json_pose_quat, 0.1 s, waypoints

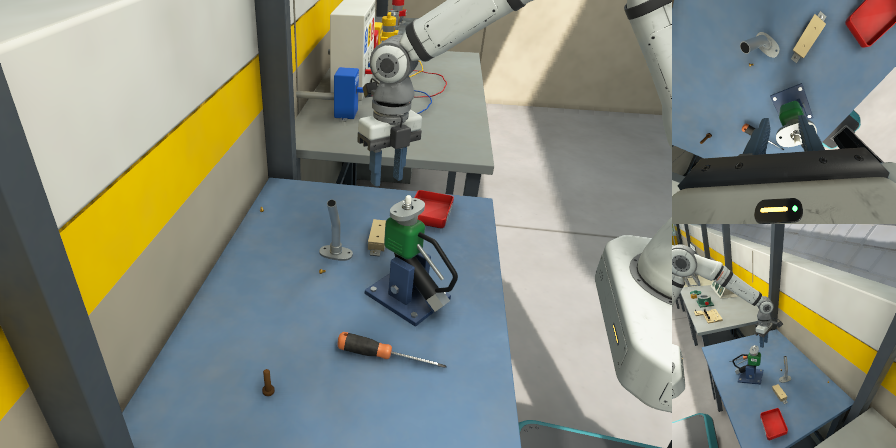R 586 -79 265, 0 0 -100, -73 -68 0, 40. Base. Camera 448 816 744, 22 -81 -55, -97 -26 0
{"arm": {"position": [0.586, -0.079, 0.265], "rotation": [0.001, -0.916, 0.401, -0.001], "gripper": 0.040}, "base": [0.000, 0.000, 0.000]}

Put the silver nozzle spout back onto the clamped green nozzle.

{"arm": {"position": [0.634, -0.102, 0.246], "rotation": [0.000, -0.850, 0.527, -0.002], "gripper": 0.042}}
